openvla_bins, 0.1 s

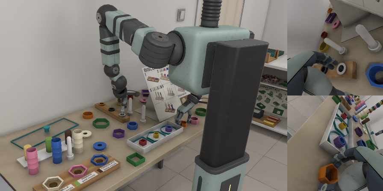R 208 141 1448, -6 93 37, -87 13 -47, 46, tips 13 10 105, 20 69 106, 6 69 105, -9 34 55. L -101 70 1388, -5 93 37, -4 37 -93, 66, tips 13 0 105, 20 -79 105, 5 -79 105, -8 -34 55. Base. Camera 681, 5 -93 -38

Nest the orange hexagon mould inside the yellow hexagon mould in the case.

128 128 128 128 128 128 133 128 130 128 128 125 128 128 125 128 128 128 128 128 128 128 128 128 128 209 128 128 128 128 128 128 128 128 128 128 128 128 128 128 128
